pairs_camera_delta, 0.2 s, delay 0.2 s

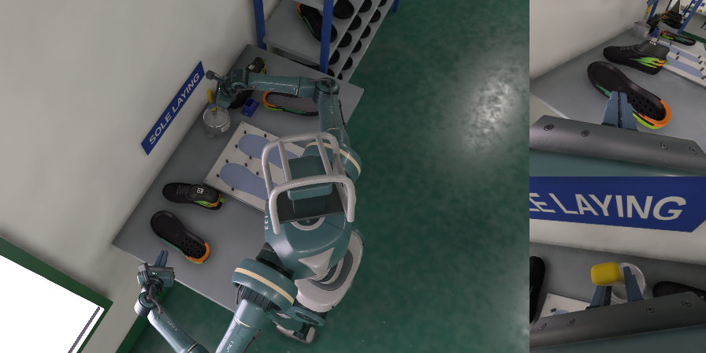R -203 -278 1864, -56 27 78, 13 -91 40, 21. L -346 267 1691, 10 -62 78, 99 6 -8, 2. Base. Camera 1715, -6 -43 -90

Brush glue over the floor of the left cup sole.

R: position x=+3 y=+17 z=+54 rotation rx=+0.2 ry=+0.2 rz=+0.2 grip=-21 | L: position x=+0 y=+0 z=+0 rotation rx=-0.1 ry=+0.0 rz=+0.0 grip=+4 | base forward=+0 left=+0 turn_left=+0.0
